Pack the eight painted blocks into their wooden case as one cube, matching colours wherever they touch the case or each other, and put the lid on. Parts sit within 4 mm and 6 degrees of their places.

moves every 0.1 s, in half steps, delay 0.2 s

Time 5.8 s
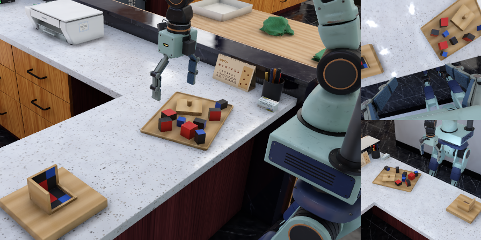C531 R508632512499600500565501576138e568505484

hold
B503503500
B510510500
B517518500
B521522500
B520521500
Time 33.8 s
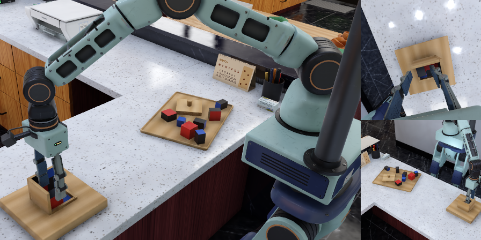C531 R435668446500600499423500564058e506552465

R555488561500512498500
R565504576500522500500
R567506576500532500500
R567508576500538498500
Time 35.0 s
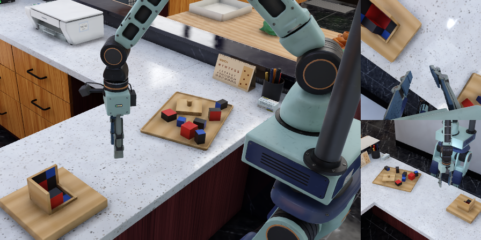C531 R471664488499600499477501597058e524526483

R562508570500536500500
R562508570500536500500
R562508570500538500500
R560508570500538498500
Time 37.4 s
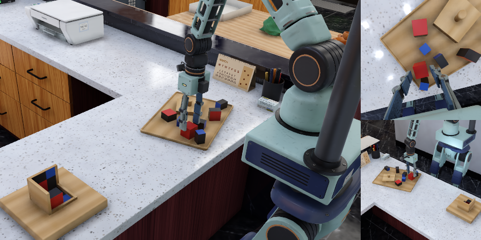C531 R523679548499600499567501574058e546529520

hold
hold
R500500500500502498474
hold
R500500500500500500500
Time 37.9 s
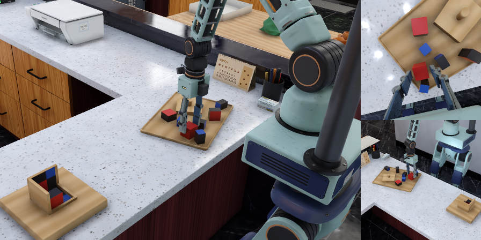C531 R523681548499600499567501574058e545530521

hold
hold
hold
R500496500
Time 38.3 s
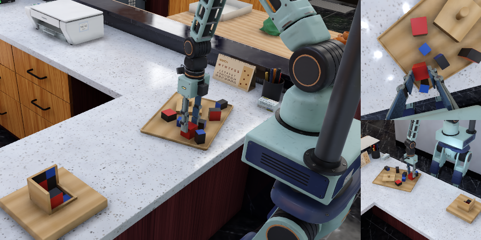C531 R523681548499600499567501574041e545531521

R500474500
R498448498
R493426491
R480416480
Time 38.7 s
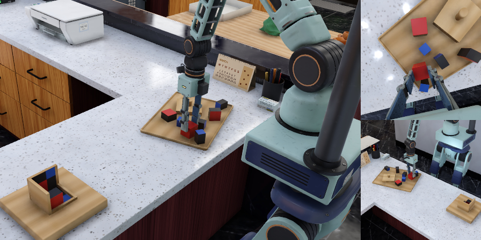C531 R523679548499600500567501574041e545529520

R458434456
R436462434
R423480423
R423486423
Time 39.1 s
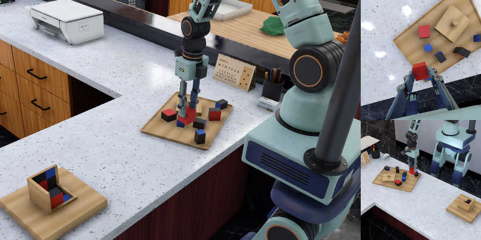C531 R519663543499600500567501574041e548518509

R423488423500498500500
R423488423
R423488421
R421486420
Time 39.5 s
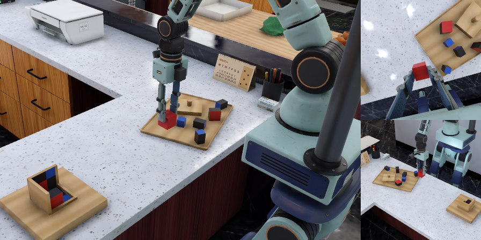C531 R502659526500600500567500574041e540516496

R423486421e469508447
R423488421500498500500
R421490420
R421490420
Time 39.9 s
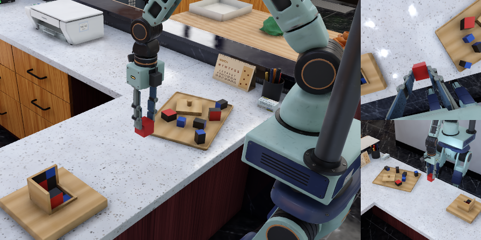C531 R485656509500600500567500575041e534518485

R425492423498498502500
R421492420
R421496420
R421498420
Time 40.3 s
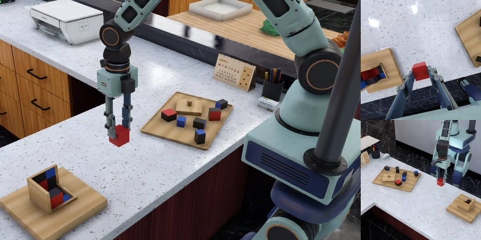C531 R468654491500600499566500575041e527521475

R423500421
R423500423500498502500
R423502423
R427502425
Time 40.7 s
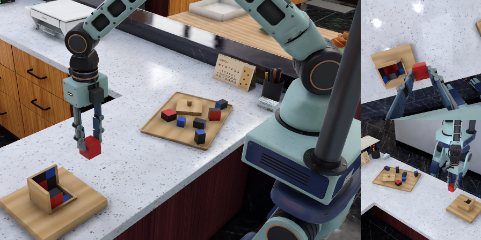C531 R453654476500600499565501576041e519529466

R441502440
R461502460
R482500480500500502500
R495500493
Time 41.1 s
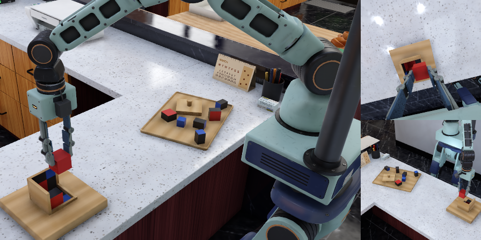C531 R436654458501600499565500576041e511541459

hold
hold
hold
R498512504
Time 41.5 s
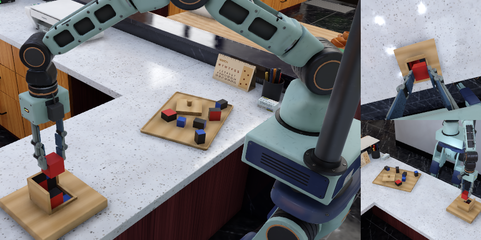C531 R433654455500600499565501576041e510543457

R493526507
R491536509
R493534507498500500500
R496526504
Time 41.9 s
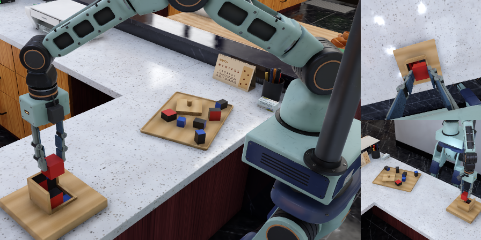C531 R433657456500600499565501576041e509545458

R496522502
R498522502
R500526502
R500532502
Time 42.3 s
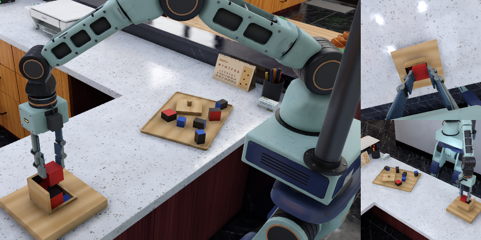C531 R431663457500600498565502576041e507549459

R500538502
R500538502
R498530500
R500520500
